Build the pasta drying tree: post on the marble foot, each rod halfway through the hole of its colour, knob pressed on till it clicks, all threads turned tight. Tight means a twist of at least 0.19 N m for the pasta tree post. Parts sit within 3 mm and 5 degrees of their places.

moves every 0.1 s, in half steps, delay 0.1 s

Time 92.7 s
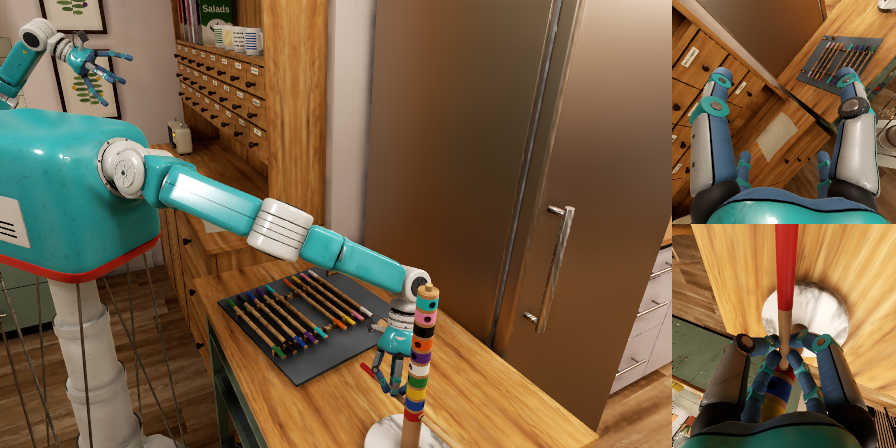C524 R531668425488591460599507488013t500487622i514500622m500513623r487500623e476583431 L345541589583555510521485403126t500573623i573500623m500427623r427500623e249560599

Rt498512493i484506491m494472479r522505485
Rt499506497i492503496m498484491r512503494
Rt500500501i499500500m500499500r501500500
Rt500498500i501500500m500502500r498500500
Rt500497500i502500500m500503500r497500500
Rt500497499i503500500m500505500r496500500
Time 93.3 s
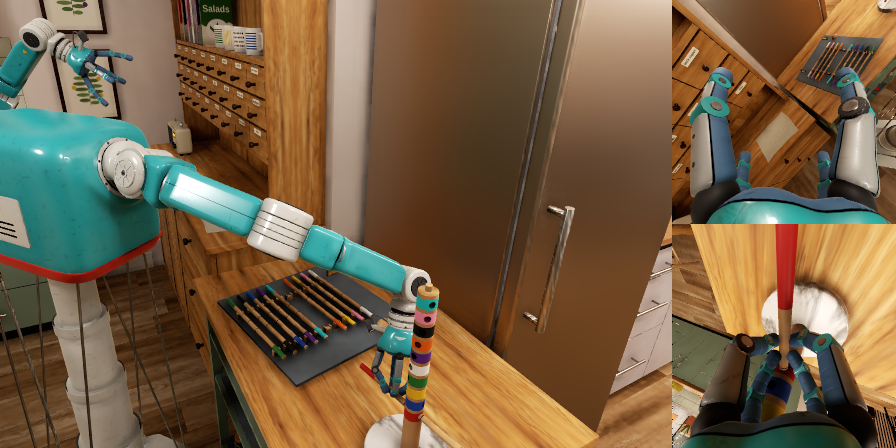C524 R531668425488591460599507488016t500485623i516500623m500514623r486500623e476583431 L345541589583555510521485403126t500573623i573500623m500427623r427500623e249560599

Rt500492500i508500500m500509500r491500500
Rt500490500i511500500m500510500r490500500
Rt500493500i507500500
hold
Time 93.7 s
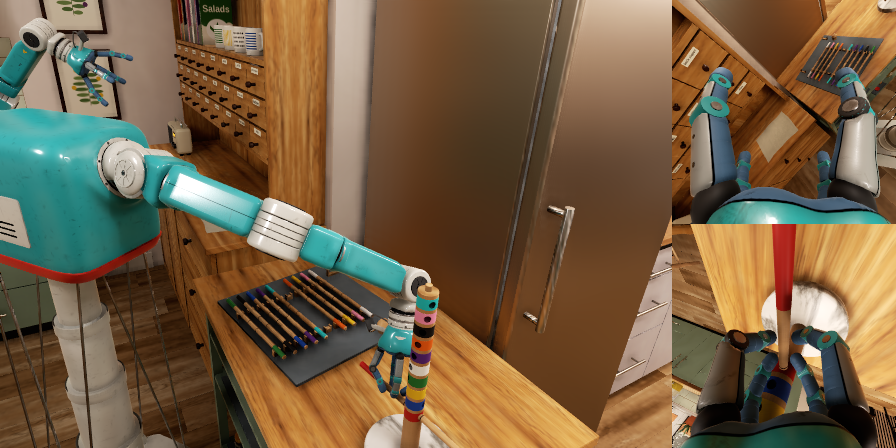C524 R531668425489591460599507488033t500476623i524500623m500523623r478500623e476583431 L345541589583555510521485403126t500573623i573500623m500427623r427500623e249560599

hold
hold
hold
hold
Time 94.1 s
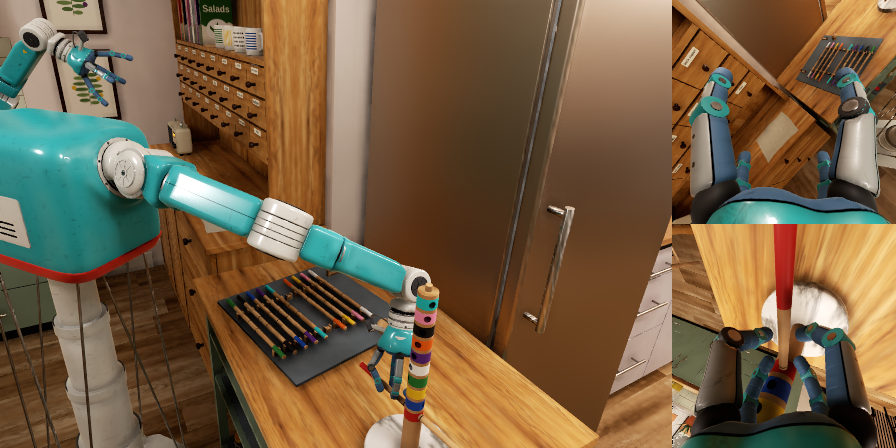C524 R531668425489591460599507488038t500475623i526500623m500526623r475500623e476583431 L345541589583555510521485403126t500573623i573500623m500427623r427500623e249560599

hold
R501492502t500501500i499500500m500498500r501500500
R500484507t500504500i496500500m500495500r504500500
R497476522
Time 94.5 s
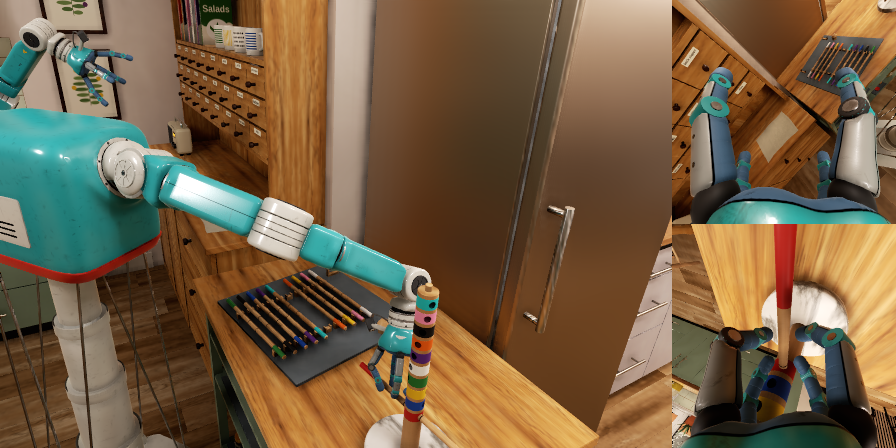C524 R531667425489591460599507488035t500476623i525500623m500524623r476500623e476582431 L345541589583555510521485403126t500573623i573500623m500427623r427500623e249560599

R488472541t500504500i496500500m500496500r504500500
R479470565i497500499m500496499r504500499
R469476585t500508497i488500495m500488495r512500495
R458484601t500502499i496500499m500495498r504500499e506492511
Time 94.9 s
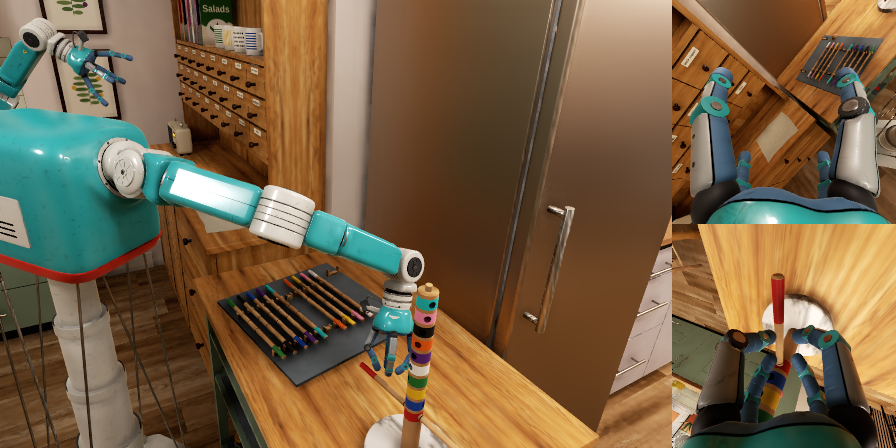C524 R528662436489591460599507488027t500480623i521500622m500520623r480500622e477577431 L345541589583555510521485403126t500573623i573500623m500427623r427500623e249560599

R452490610t500507497i489500496m500489495r511500496
R446496612503500500500t500496502i505500503m500506503r495500503
R443500607503500498500
R439502605504500495500
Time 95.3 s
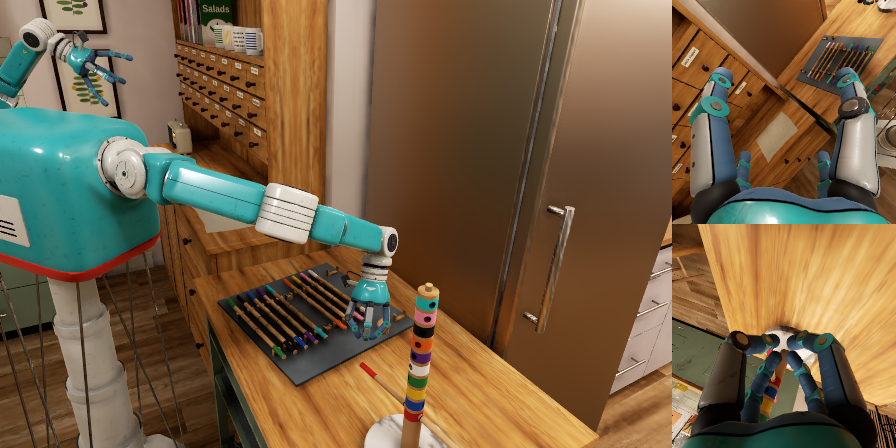C524 R516661463490591461599506488021t500482622i517500622m500516622r484500622e479578436 L345541589583555510521485403126t500573623i573500623m500427623r427500623e248560599

R435506603505500494500t500498501r496500501
R432510600507500492500e503544525
R427512596508500491500
R422516593510500490500
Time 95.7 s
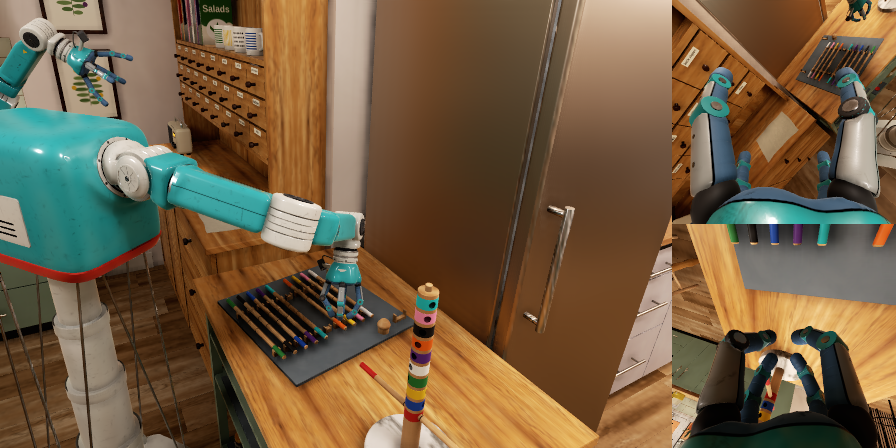C524 R503663483495593464599501489027t500480623i520500623m500520623r480500623e480584440 L345541589583555510522485403126t500573623i573500623m500427623r427500623e248560599

R418518588510500490500
R416522585507500490500
R414524582507500490500e490568550
R410526579507500490500e484572552
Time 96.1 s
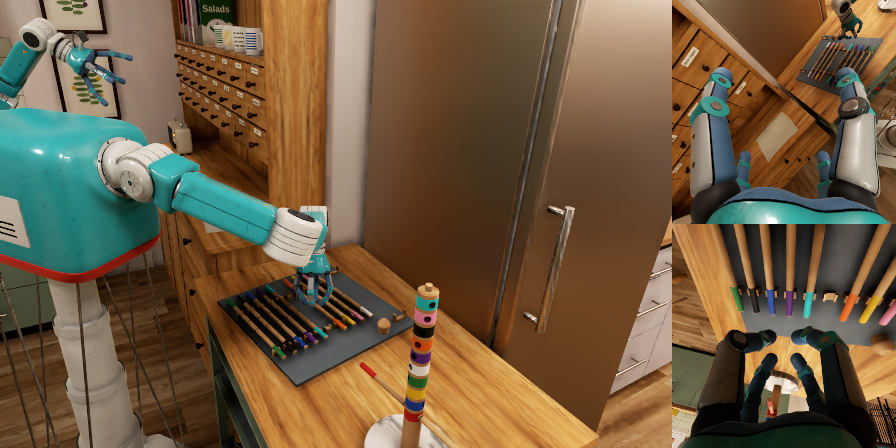C524 R483669505504596471599493489027t500479623i520500623m500520623r480500623e479599450 L345541589583555510521485403126t500573623i573500623m500427623r427500623e248560599

R406528575507500490500e478570558
R406528572507500490500e474568562
R407530569508500491500e468566564
R415534560507500492500e473548565
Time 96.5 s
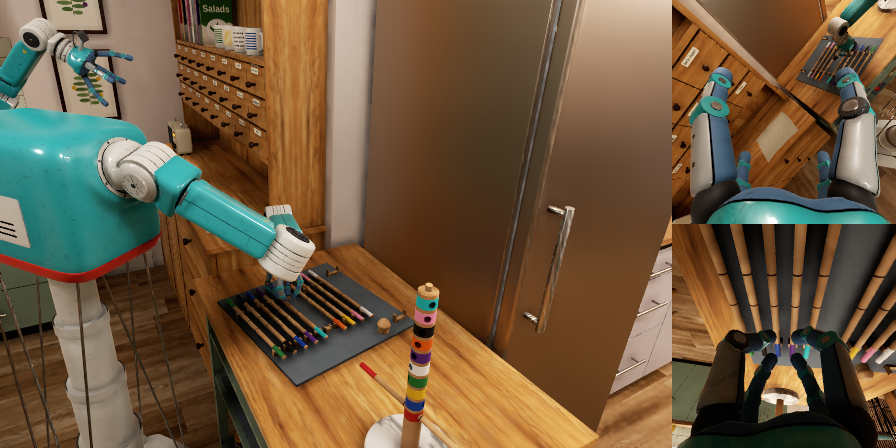C524 R463675522511597476598486489027t500479623i520500623m500520623r480500623e473614464 L345541589583555510521485403126t500573623i573500623m500427623r427500623e249560599

R429536548505500494500e480530560
R451536531504500495500
R469534518503500498500
R486526508
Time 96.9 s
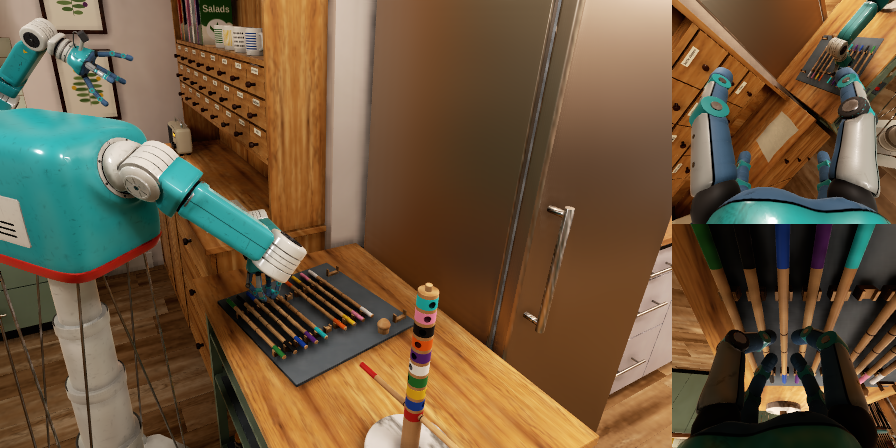C524 R451683530515597479598482489027t500479623i520500623m500520623r480500623e469620474 L345541589583555510521485403126t500573623i573500623m500427623r427500623e249560599

R497516502
hold
R500500497
hold
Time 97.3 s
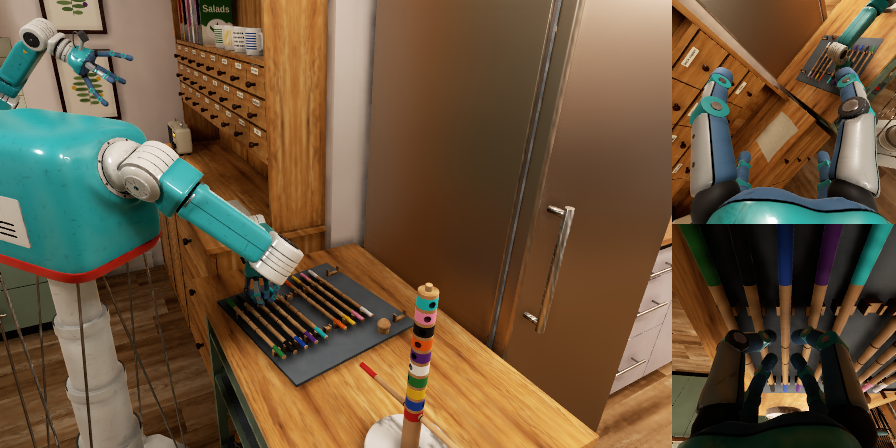C524 R451686530515597479598482489027t500479623i520500623m500520623r480500623e468621474 L345541589583555510521485403126t500573623i573500623m500427623r427500623e249560599

hold
R500498500
Re481522491
Re462540483
Re455546479
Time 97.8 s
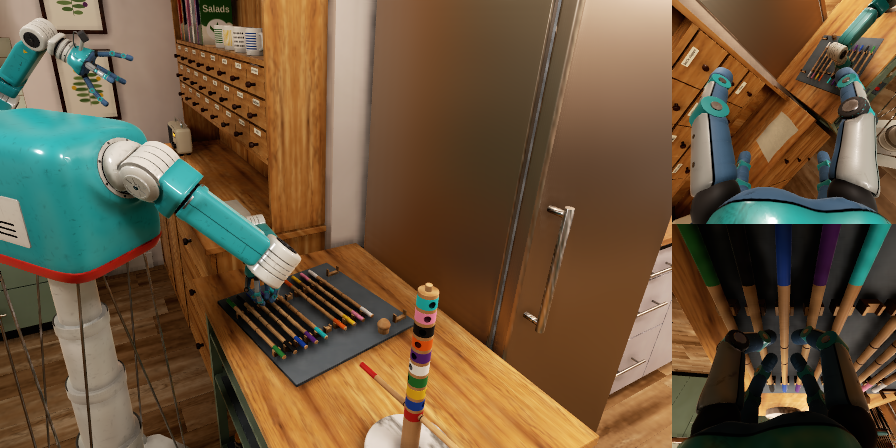C524 R451686530515597480598483489027t500479623i520500623m500520623r480500623e464625472 L345541589583555510521485404126t500573623i573500623m500427623r427500623e249560599

Re452546483
R500498497e449544485
R500498497e452538489
Re468522494
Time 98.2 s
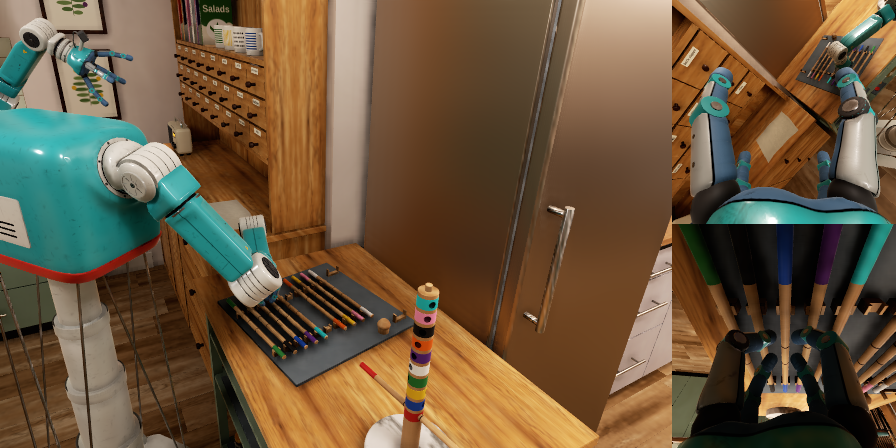C524 R451686530515597480598483488027t500479623i520500623m500520623r480500623e454634469 L345541589583555510521485403126t500573623i573500623m500427623r427500623e249560599

hold
hold
hold
hold
hold
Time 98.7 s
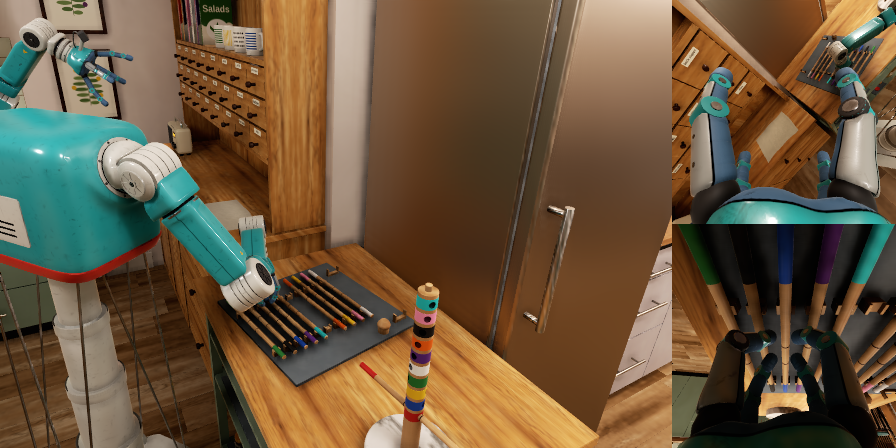C524 R451686530515597480598483489027t500479623i520500623m500520623r480500623e453635469 L345541589583555510521485403126t500573623i573500623m500427623r427500623e248560599

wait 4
R500504500
R500512500500498497500e510494503
R498520501e516490505
R500524503e518488507
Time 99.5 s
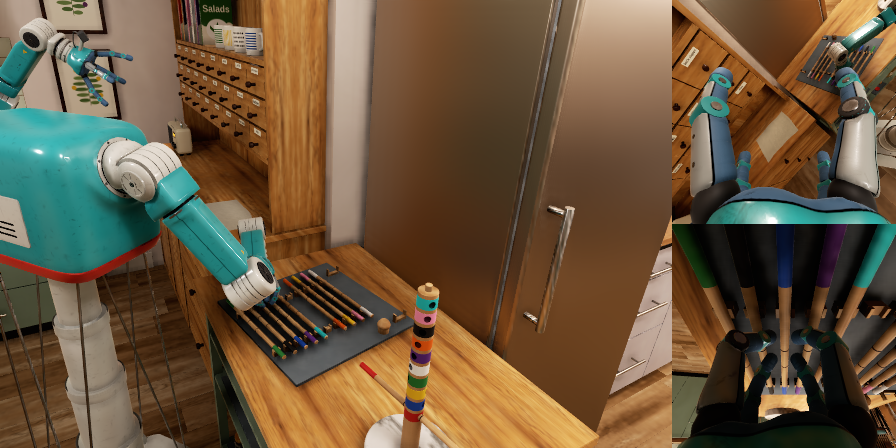C524 R451689530516597480598481490027t500479623i520500623m500520623r480500623e454634470 L345541589583555510521485403126t500573623i573500623m500427623r427500623e249560599

R500522500e513490508
R500516500e509492506
hold
R500500500
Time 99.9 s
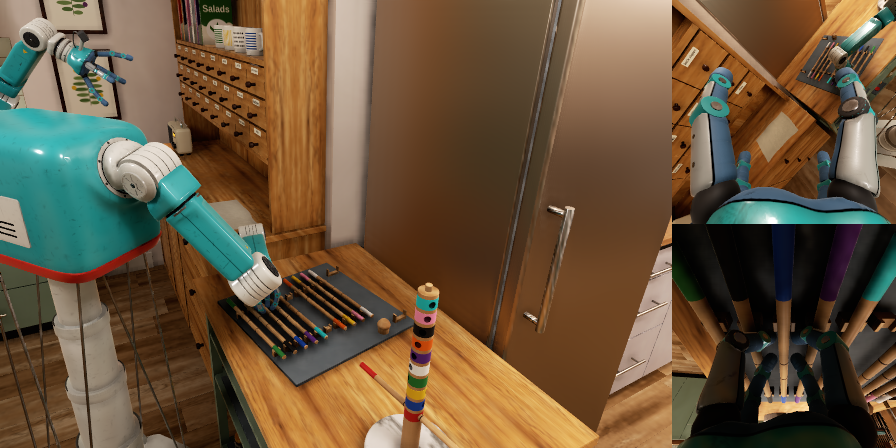C524 R451693531516597480598481490027t500479623i519500623m500520623r480500623e456632471 L345541589583555510521485403126t500573623i573500623m500427623r427500623e249560599

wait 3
Rt500505500i496500500m500495500r505500500
hold
Rt500505500m500494500
Rt500505500i495500500m500494500r505500500
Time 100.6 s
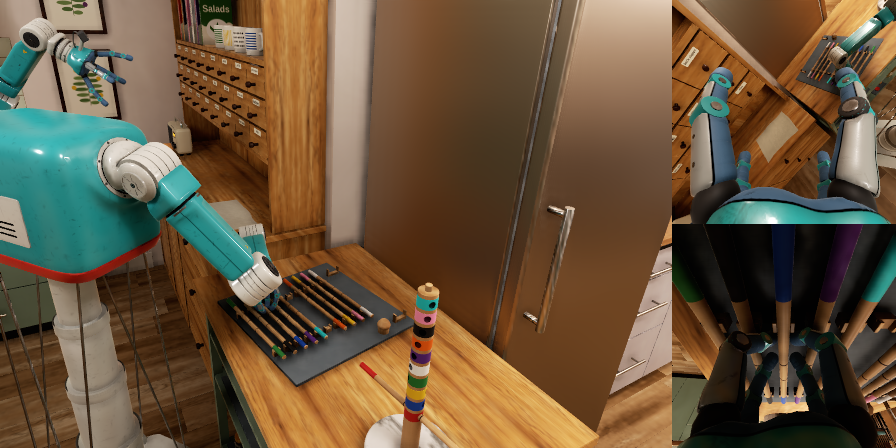C524 R451693531516597480598481490020t500483623i517500623m500517623r483500623e456632471 L345541589583555510521485403126t500573623i573500623m500427623r427500623e249560599

Rt500500499i501500500m500494500r505500500
Rt500500499m500499499r505500500
Rt500508496i490500495m500490494r509500495
Rt500515493i480500489m500481488r517500489
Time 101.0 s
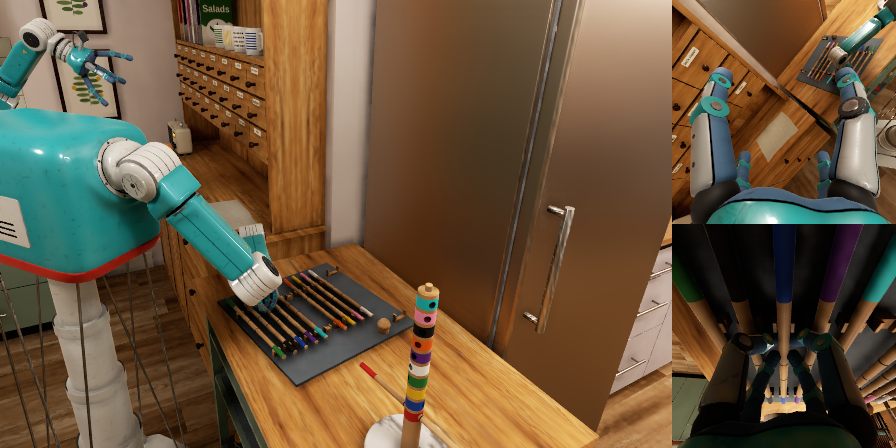C524 R451693531516597480598481490018t500483623i517500623m500514624r486500624e456632471 L345541589583555510521485403126t500573623i573500623m500427623r427500623e249560599

Rt500519490i473500484m500474483r524500483
hold
Ri476500485
Rm500474483
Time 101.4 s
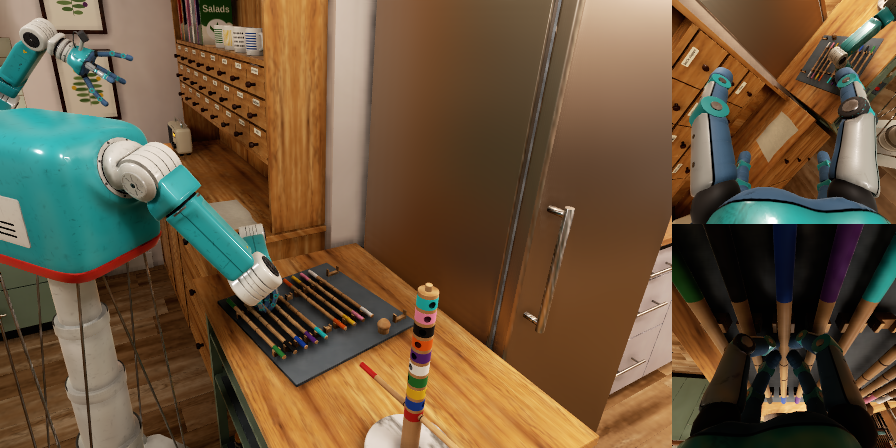C524 R451693531516597480598481490013t500487622i514500622m500513623r487500623e456632471 L345541589583555510521485403126t500573623i573500623m500427623r427500623e249560599

Rr524500483
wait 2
R499490498
R500480497e516486501
R505464494504498499500e532474496
R510450487506498498500e544462485
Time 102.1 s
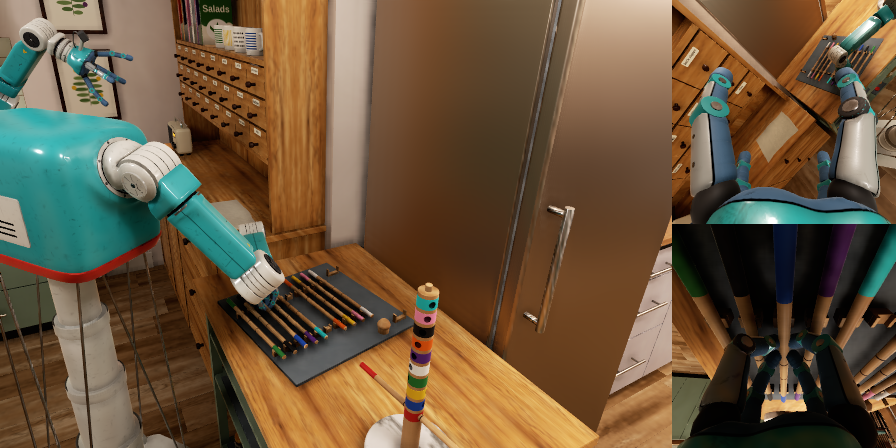C524 R452689530517597481598481490013t500487622i514500622m500513623r487500623e460629470 L345541589583555510521485403126t500573623i573500623m500427623r427500623e248560599

R522432476514496495500e562438466
R535418464521494495500e569420442
R548414447524494492500
R557412436527494490500
